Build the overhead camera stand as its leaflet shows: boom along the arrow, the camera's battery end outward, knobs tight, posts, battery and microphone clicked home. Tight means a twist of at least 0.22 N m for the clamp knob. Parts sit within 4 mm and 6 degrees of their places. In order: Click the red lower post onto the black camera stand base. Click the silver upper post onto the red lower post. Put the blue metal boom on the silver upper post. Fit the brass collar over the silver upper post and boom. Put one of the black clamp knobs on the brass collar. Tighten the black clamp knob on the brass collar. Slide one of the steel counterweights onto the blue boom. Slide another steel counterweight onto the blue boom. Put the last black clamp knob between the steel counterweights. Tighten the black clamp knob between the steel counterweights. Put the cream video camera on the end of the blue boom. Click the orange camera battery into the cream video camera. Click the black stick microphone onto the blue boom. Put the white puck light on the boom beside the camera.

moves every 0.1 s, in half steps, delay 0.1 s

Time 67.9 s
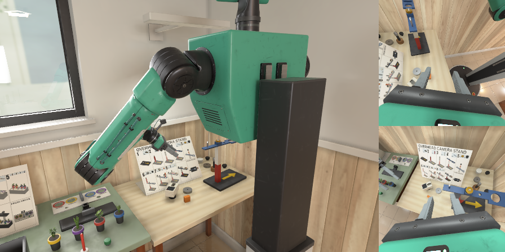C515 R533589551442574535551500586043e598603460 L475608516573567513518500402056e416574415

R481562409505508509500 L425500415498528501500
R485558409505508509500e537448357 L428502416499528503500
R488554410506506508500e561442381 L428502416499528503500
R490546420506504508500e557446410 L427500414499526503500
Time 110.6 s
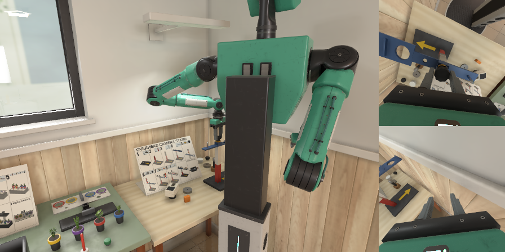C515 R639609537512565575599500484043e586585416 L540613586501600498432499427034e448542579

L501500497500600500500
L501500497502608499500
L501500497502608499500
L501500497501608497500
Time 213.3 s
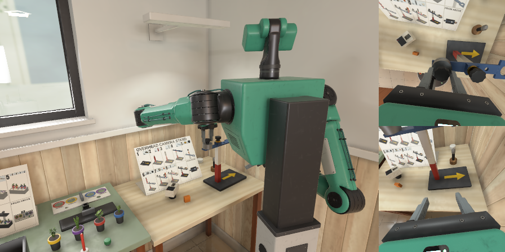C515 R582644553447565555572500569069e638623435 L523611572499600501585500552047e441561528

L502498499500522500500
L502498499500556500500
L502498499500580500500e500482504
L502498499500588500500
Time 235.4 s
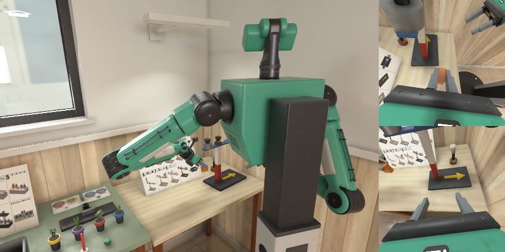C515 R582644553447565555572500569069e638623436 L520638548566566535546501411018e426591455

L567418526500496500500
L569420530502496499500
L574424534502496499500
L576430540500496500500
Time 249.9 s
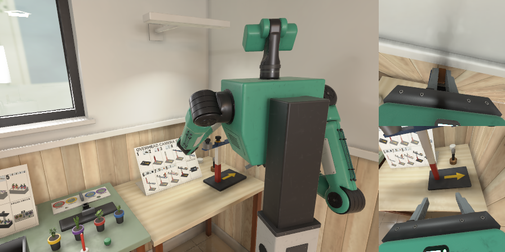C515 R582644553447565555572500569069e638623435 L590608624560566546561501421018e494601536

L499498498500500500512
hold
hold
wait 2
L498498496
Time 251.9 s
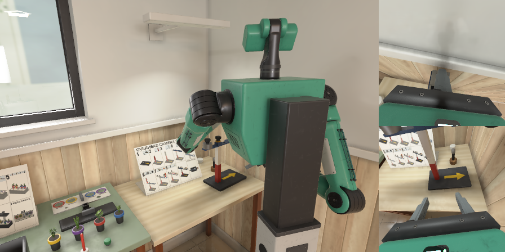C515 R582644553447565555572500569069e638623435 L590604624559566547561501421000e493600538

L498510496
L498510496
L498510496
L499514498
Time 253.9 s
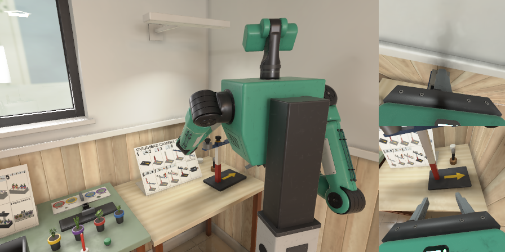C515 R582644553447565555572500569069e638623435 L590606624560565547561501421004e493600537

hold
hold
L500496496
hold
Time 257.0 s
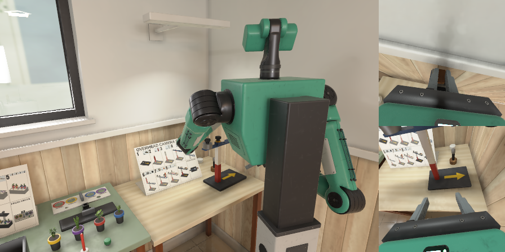C515 R582644553447565555572500569069e638623435 L590607624560565547561500421018e493601537

L501498497
hold
hold
L501498497502500499512
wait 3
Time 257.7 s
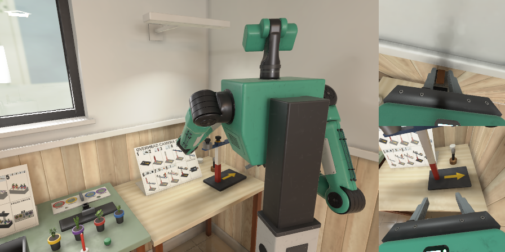C515 R582644553447565555572500569069e638623435 L590607624560565547561501421030e493601537

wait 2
Le492490506
Le472468516
L499496498e461450524
Le460444527
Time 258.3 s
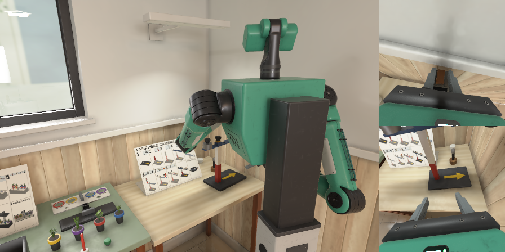C515 R582644553447565555572500569069e638623435 L590607624560565547561501421030e488595540

Le462442526
Le472450521
hold
hold
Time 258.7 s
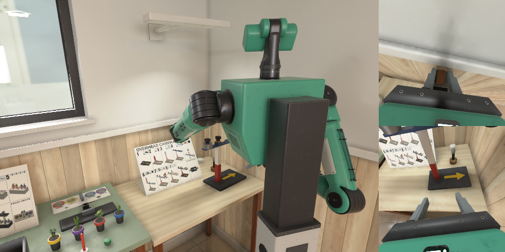C515 R582644553447565555572500569069e638623435 L590607624560565547561501421030e483586544

hold
hold
L491472491
L478448484
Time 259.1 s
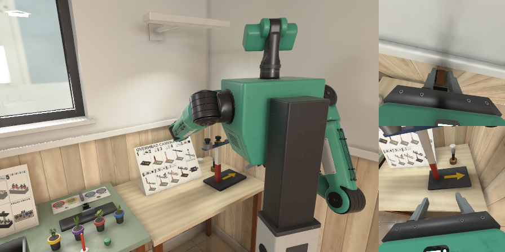C515 R582644553447565555572501569069e638623435 L590605624560565547561501421030e482585544

L456442489
L436456497498500501510
L423492517
L422534531498502501500
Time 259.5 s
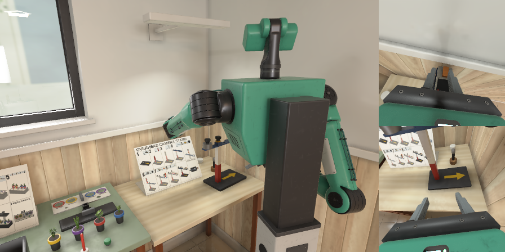C515 R582644553447565555572500569069e638623435 L577597624559565547561501421040e472581542

L424558536
L428566535500502500500
L434574529500502500500
L441580521500502500500
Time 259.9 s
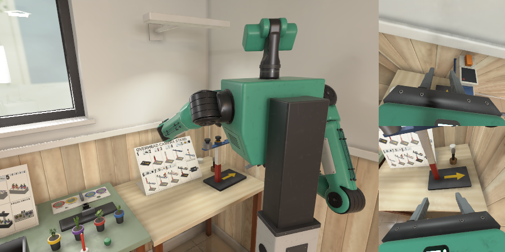C515 R582644553447565555572500569069e638623435 L561612632560566545560500420040e467585537

L447588511498502501500
L453594504497502504500
L456596502497502504500
L460596500497502504500
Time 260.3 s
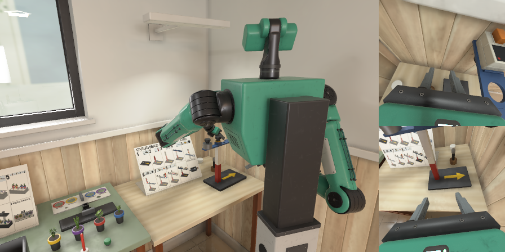C515 R582644553447565555572500569069e638623435 L552629634560567543559500419040e466590533

L462596499498502505500
L465592498496500506500
L474578498497500504500
L486556498499500503500
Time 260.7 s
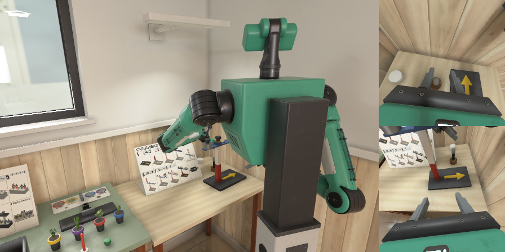C515 R582644553447565555572500569069e638623435 L544650635558570541558500419040e468596530

L494530496
hold
L501498497500500500500
hold
hold
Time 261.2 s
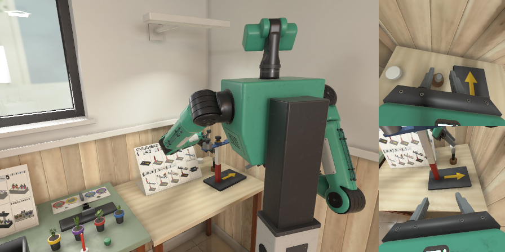C515 R582644553447565555572500569069e638623435 L542656635558571541558500418040e470598529

hold
hold
L502496499
hold
L502496499
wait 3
L500520500
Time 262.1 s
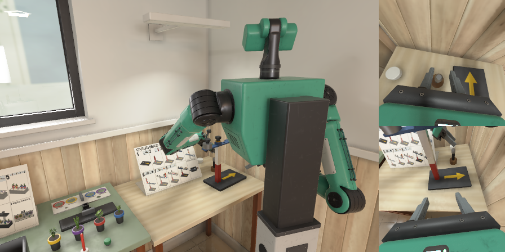C515 R582644553447565555572500569069e638623435 L543656635558571541558500418040e471598530

L498546501
L498570501
L500580500
L500570500
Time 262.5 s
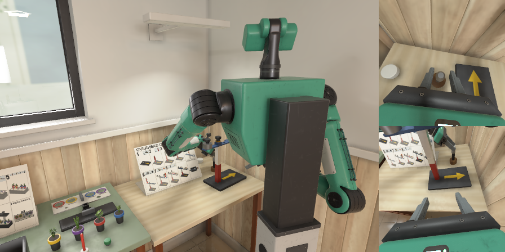C515 R582644553447565555572500569069e638623435 L542667635558571540558499418040e478603530

L501554497
L501532497
L499520498501500502500
hold
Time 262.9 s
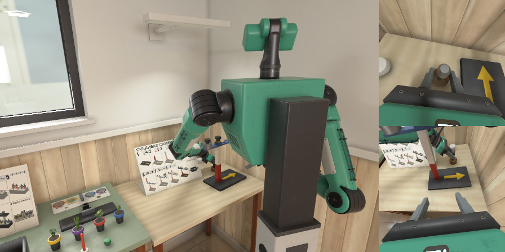C515 R582644553447565555572500569069e638623435 L542678636558571541558500418040e484605530

hold
hold
L501498497500500500460
hold
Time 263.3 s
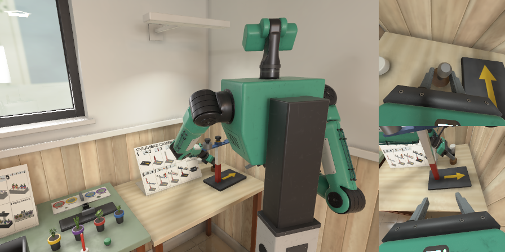C515 R582644553447565555572500569069e638623435 L542679636558571541558500418039e484605530

hold
hold
hold
hold
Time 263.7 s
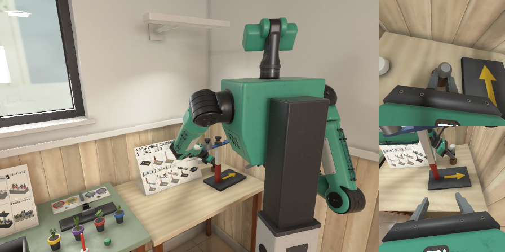C515 R582644553447565555572500569069e638623435 L542679636558571541558500418018e484605530

L499470498
L500440500500498500500
L501412502500492500500
L506398504500486500500
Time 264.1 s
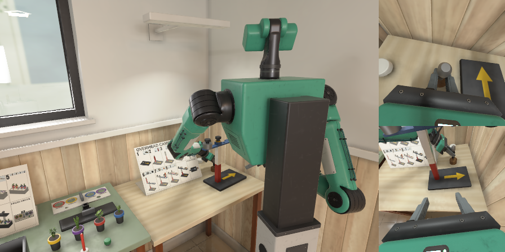C515 R582644553447565555572500569069e638623435 L542671636557571541559500419018e477602530

L507390505500480500500
L509390509500478500500
L509390509500476500500e472470507
L508390507500474500500e482474509
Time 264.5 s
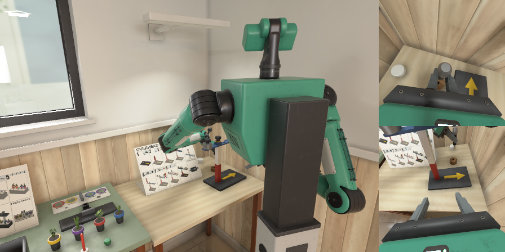C515 R582644553447565555572500569069e638623435 L543650637551571549569500427018e468595531

L507390505502474499500e486472512
L510390502502472499500
L510392493500470500500
L508394485500468500500
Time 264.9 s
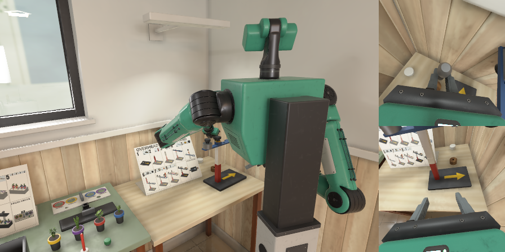C515 R582644553447565555572500569069e638623435 L545627638541571558582500442018e465590533

L508402471500464500500
L510412459500462500500
L511430443500462500500
L510448432500462500500
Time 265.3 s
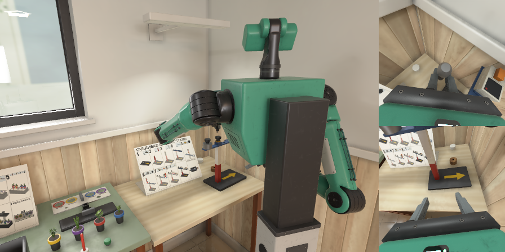C515 R582644553447565555572500569069e638623435 L547606633524571567594500465018e465586535

L515468427500462500500
L517480428500462500500e528510511
L521494431498462501500e525494519
L526506433498464501500e525476528
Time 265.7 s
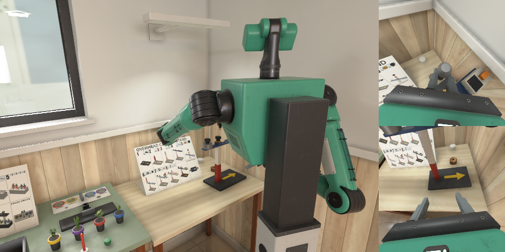C515 R582644553447565555572500569069e638623435 L549597616503570571600500497018e469587537

L529516434498462501500e530470532
L529524434497462499500e538470535
L530528435498462501500e544474534
L531530437498466501500e549478531
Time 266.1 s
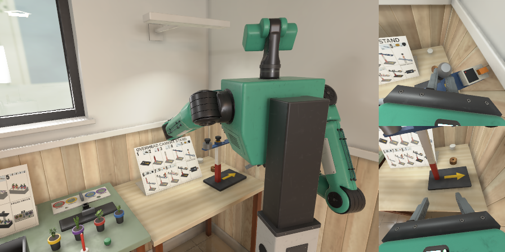C515 R582644553447565555572500569069e638623435 L554600604485570570598499521018e474582542

L524528450498472501500e542480526
L516526465498480501500e530484519
L508516480e516490510
L503506492
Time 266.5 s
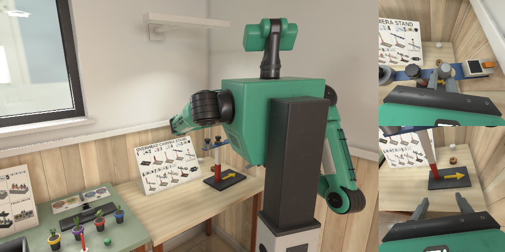C515 R582644553447565555572500569069e638623435 L559606594470570565591500542018e483578548

hold
hold
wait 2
L499500498
hold
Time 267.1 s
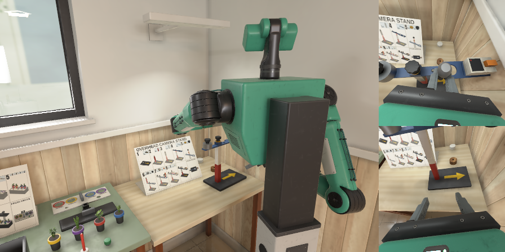C515 R582644553447565555572500569069e638623435 L559607593470571564591500542018e483578548

hold
hold
L476502506e474474502
L454506512499500498500e450448503
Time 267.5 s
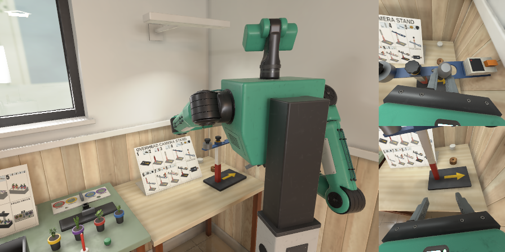C515 R582644553447565555572500569069e638623435 L559607593470571564591500542018e483578548

L454514512e454446503
L471522506e474464502
L487516502e489482501
hold
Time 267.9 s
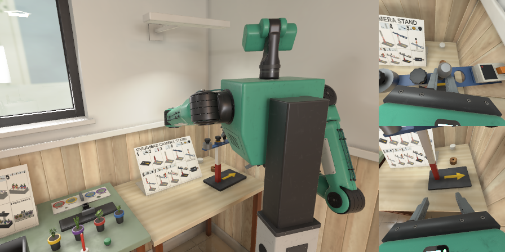C515 R582644553447565555572500569069e638623435 L551612596471571564591500542018e474568549

hold
hold
hold
L499502498e499492503
L501506497e500486504
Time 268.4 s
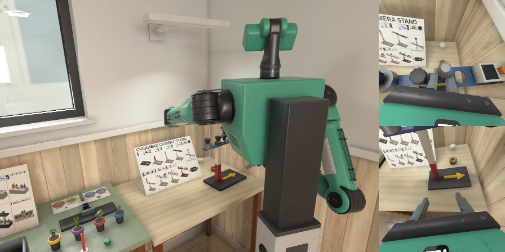C515 R582644553447565555572500569069e638623435 L551612596471571564591500542018e474567549

L501508497e500486504
L501510497e503484505
L501510497e503484505
L501508497e503484505
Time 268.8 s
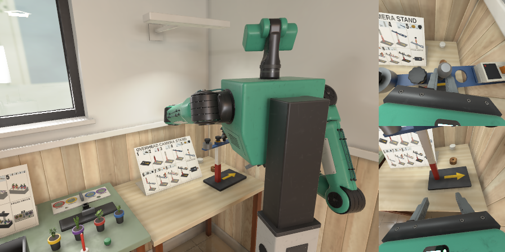C515 R582644553447565555572500569069e638623435 L551614596471571564591500542018e475565550

L499508498e503484505
L499508498e503484505
L501508497e503484505
L500510496e505482506
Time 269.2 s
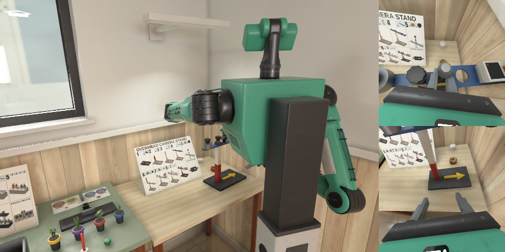C515 R582644553447565555572500569069e638623435 L551616596471571564591500542018e476560551

L500514496e505486504
L501518497e504494503
L501522497e503502501
L499526498e502508499
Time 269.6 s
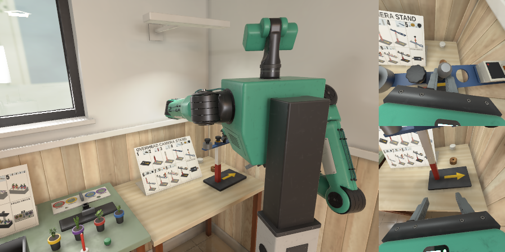C515 R582644553447565555572500569069e638623435 L551616596470570565591499542018e477557552

L500500500500500500500e500500500
L499500498496500497500e496504497
hold
hold
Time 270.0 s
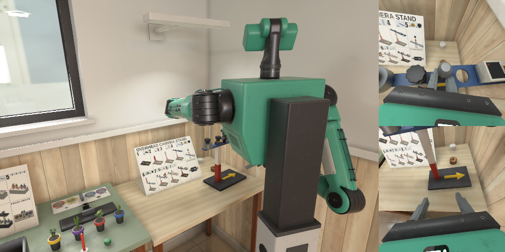C515 R582644553447565555572500569069e638623436 L551617596470571564591500542018e477557552

hold
hold
L501498497
L501496497e501490502
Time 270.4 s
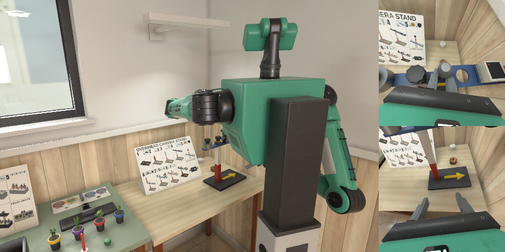C515 R582644553447565555572500569069e638623435 L551617596470571564591500542018e476557552

L501492497e500476504
L501490497e503474505
L501498497500500500500e500500500
Le496510497
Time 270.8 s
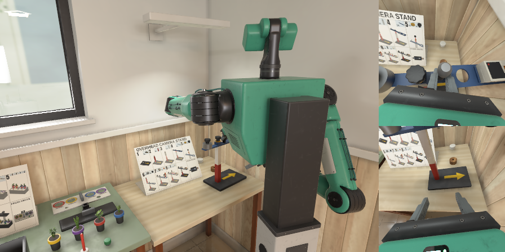C515 R582644553447565555572500569069e638623435 L551617596470571564591500542018e477553553

hold
hold
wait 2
L501498497500500500513
hold
